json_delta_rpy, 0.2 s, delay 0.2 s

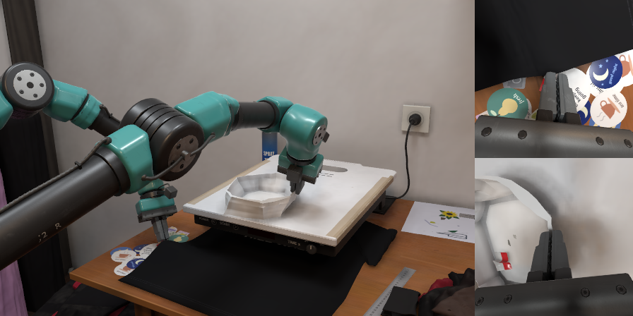R 903 -181 193, 33 33 -89, 31 -92 -23, 2. L 696 108 43, -18 -50 -85, -95 32 1, 2. Camera -8 -841 602, 70 66 -29, 68 -73 -3

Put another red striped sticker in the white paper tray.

{"right": {"position": {"x": 0.0, "y": -0.1, "z": 0.0}, "grip": 0.05}, "left": {"position": {"x": -0.1, "y": 0.9, "z": 1.2}, "grip": 0.05}}
